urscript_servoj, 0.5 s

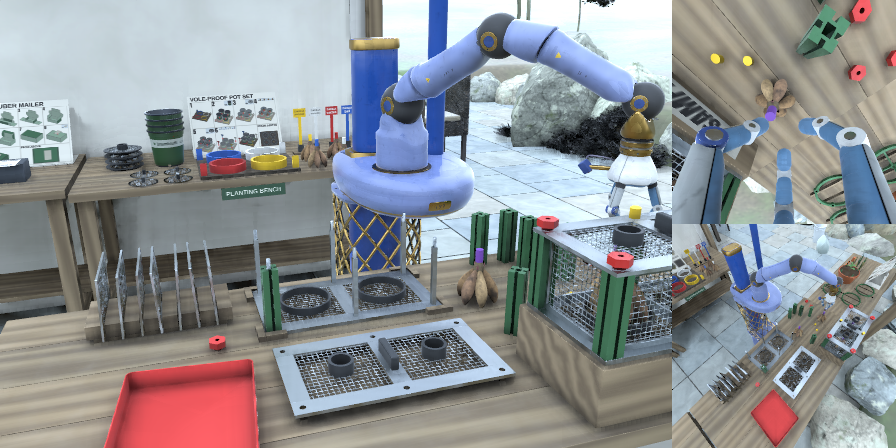R joints -22 54 15 66 -14 62 -71, 569 294 160, -1 -1 -100, -33 94 -1, 40, tips 0 -28 147, 24 14 146, -24 14 147. Torso joints 583. Base. Camera 1543 -587 584, -91 24 -33, 27 96 -3
servoj([-0.3838, 0.9362, 0.2670, 1.1588, -0.2466, 1.0871, -1.2431])
rq_move(184)
set_thumb([0.000, -0.028, 0.147])
set_index([0.024, 0.014, 0.146])
set_middle([-0.024, 0.014, 0.147])
set_torso([0.583])
set_base([0.000, 0.000, 0.0000])

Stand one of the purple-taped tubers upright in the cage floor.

servoj([-0.3710, 0.9492, 0.2636, 1.1621, -0.2506, 1.0713, -1.2547])
rq_move(183)
set_index([0.024, 0.014, 0.147])
